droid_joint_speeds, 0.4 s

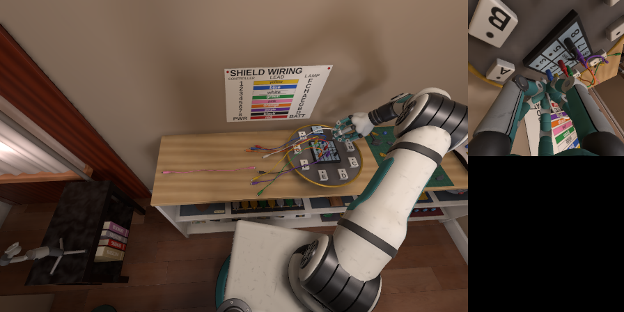R joints 28 59 69 33 74 -137, 653 -166 131, 0 59 -81, -7 81 58, 6, tips 0 -11 142, 10 -3 142, 7 9 142, -7 8 143, -10 -3 142. Torso joints 732. Base. Camera 12 196 865, 52 9 -85, 16 -99 0

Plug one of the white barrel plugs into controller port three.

[0.00, 0.03, -0.01, 0.00, -0.02, -0.01, 0.95, 0.000, 0.007, -0.005, 0.000, -0.005, 0.005, -0.001, -0.003, -0.001, 0.002, -0.006, -0.005, 0.000, 0.000, 0.000, 0.000, 0.000, 0.000, 0.000]
